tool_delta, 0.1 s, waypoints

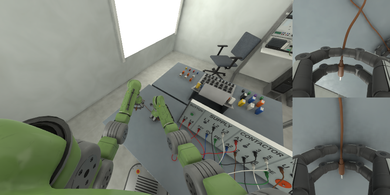R 91 813 432, 0 100 1, 78 -1 63, 8, tips 18 -13 130, 18 11 130, -18 13 131, -18 -13 130. L -79 697 472, 0 100 0, 99 0 -12, 0, tips 18 8 129, 18 -4 128, -18 -11 130, -18 12 130. Base. Head 14 50. Camera 1660, 0 77 64, 100 0 0

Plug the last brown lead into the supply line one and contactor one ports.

R499500502500500500492t500505497i500491495m500490495r500510495 L500500500t500494496i500510493m500514492r500486492 B500500500
